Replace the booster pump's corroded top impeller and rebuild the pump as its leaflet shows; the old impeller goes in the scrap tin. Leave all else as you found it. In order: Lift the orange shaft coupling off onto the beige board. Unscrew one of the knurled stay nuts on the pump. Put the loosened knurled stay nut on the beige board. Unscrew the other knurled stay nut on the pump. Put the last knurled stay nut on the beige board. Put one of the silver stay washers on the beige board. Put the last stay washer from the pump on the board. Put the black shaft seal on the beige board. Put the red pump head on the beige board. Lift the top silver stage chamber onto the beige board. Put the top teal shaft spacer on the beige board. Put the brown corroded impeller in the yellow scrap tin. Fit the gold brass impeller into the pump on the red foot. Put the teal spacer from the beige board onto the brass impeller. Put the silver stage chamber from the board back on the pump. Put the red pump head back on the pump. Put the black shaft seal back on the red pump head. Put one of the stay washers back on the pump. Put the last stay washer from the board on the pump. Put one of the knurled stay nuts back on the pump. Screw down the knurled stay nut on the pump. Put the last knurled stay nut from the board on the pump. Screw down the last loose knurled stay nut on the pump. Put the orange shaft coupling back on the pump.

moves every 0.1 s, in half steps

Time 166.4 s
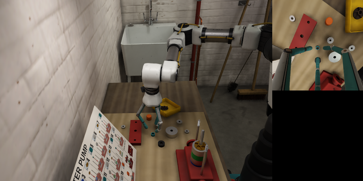C533 R509677444501600500600499496046t500470700i526515700m475515699e555593523

hold
hold
hold
R503516496t500503500i498498500m502498500
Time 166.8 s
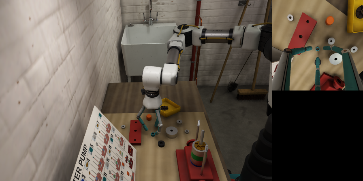C533 R509679444500600500600500496046t500471700i526515700m475515699e555594523

R503536496t500505500i496497500m504497500
R502546498t500505500i496497500m504497500
R500538498t500505500i496498500m504498500
R502522498t500505500i496498500m504498500
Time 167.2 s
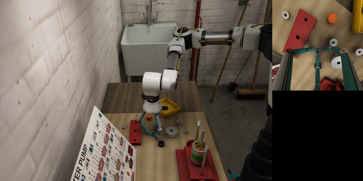C533 R509686444500600500600500496033t500478700i520511699m480511699e555598522

R502510498t500505500i496498500m504498500
Rt500505500i496498500m504498500
Rt500505500i496498500m504498500
Rt500505500i496498500m504498500
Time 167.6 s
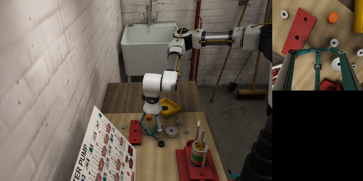C533 R509687445500600500600500496021t500484700i515509699m485509699e555599522

Rt500505500i496498500m504498500
Rt500505500i496498500m504498500
Rt500505500i496498500m504497500
Rt500503498i496497498m504497498
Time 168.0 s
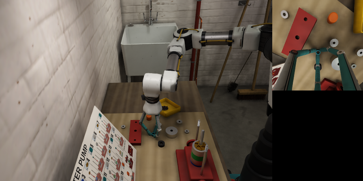C533 R509687444500600500600500496016t500488700i513508700m487508700e555599522

Rt500507497i491494496m509494496
R503496496
R503488496i491496497m508495497
R503472496
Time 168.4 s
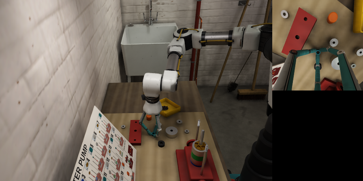C533 R509686444500600500600500496014t500488699i512507699m488507699e555599522

R502452498
R505424495
R510400487e497448504
R520384473e493438493
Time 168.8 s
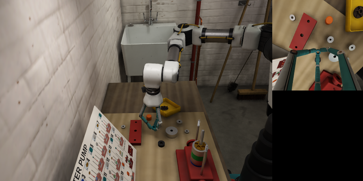C533 R510673443500600500600500496014t500488699i512507699m488507699e555593523

R533382461e492438487
R543386446e490440476
R550392439
R555396432
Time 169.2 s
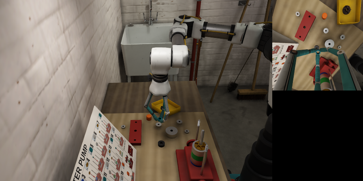C533 R517653434500600500600500496014t500488699i512508699m488507699e553582519

R558400428
R562406425
R565410423
R565414419
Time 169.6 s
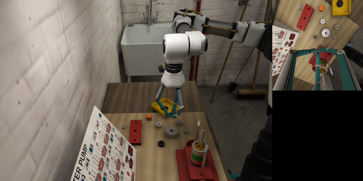C533 R527637421500600500600500496014t500488699i512508699m488507699e551573511

R568418416e492446436
R571426412e494446432
R573434410e497448429
R575450411
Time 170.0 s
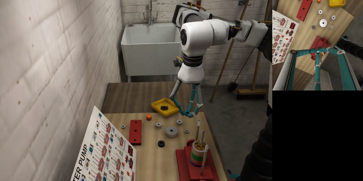C533 R540624406500600500600500496014t500488699i512508699m488507699e550563498

R571468412
R560502428
R543530448t500506498i492494497m509496497
R525546472
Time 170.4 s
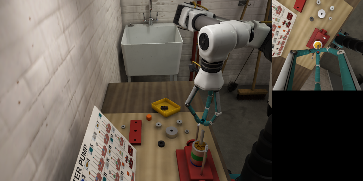C533 R549625394500600500600500496014t500488699i513507699m488508699e549560486

R512544488
R505530495
hold
Ri491496497m508494497
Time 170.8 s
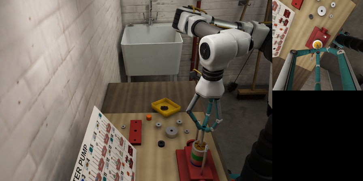C533 R550630394500600500600500496014t500488699i513507699m488508699e548563485

hold
hold
R500502500
R498508500
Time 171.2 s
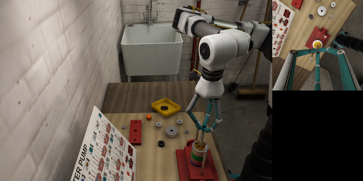C533 R550630394500600500600500496014t500488699i513507699m488507699e548563485

R498512500
R500516498
R503524496
R503534496e497512504
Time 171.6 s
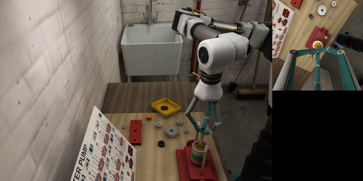C533 R549634394500600500600500496014t500488699i513507699m488507699e548565485

R502546498e494520501
R502554498
R502560498
R500556498
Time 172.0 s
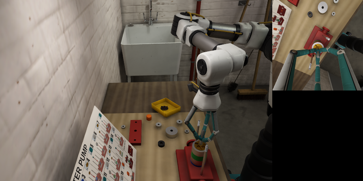C533 R549644394500600500600500496014t500488699i513507699m488507699e547570485

R502546498
R502532498
hold
R502506498
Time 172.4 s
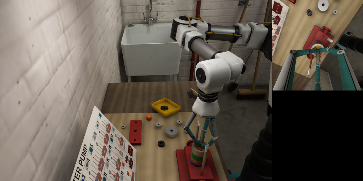C533 R549649394500600500600500496014t500488699i513507699m488507699e546574485

hold
hold
Rt500505498i492497497m508495497
Rt500502499i496498499m503498499
R502496498t500499500i501500500m500501500
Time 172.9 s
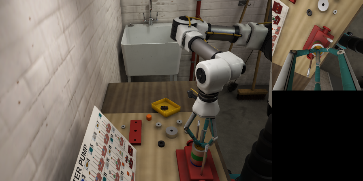C533 R549649394500600500600500496015t500488699i512507699m488507699e546574485

R503490496m499501500
R503474496t500499500i502501500m499501500
R501454496t500498500i502501500m498501500
R500424498t500496500i503502500m497502500
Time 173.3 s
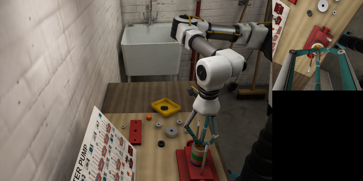C533 R549646394500600500600500496019t500486699i515508699m486509699e546572485

R502402500t500490500i508505500m492504500e512444504
R499396504t500485500i512507500m488506500
R498406512t500483500i514508500m485508500
R488430541t500483500i515509500m485509500
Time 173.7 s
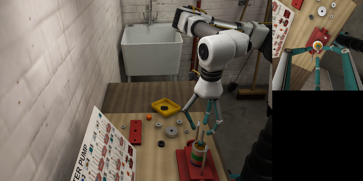C533 R549629395500600500600500496049t500469699i527516700m473515700e548562486

R477454571t500487500m489506500
R466484602e513504597
R460508615m498501500e517516610
R459534619
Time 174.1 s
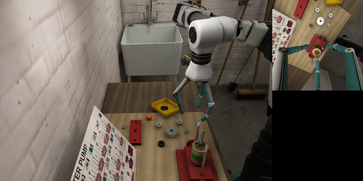C533 R543624410500600499600500496073t500457699i537522699m463521700e551562501

R462554615
R463572606
R467584596
R473598583
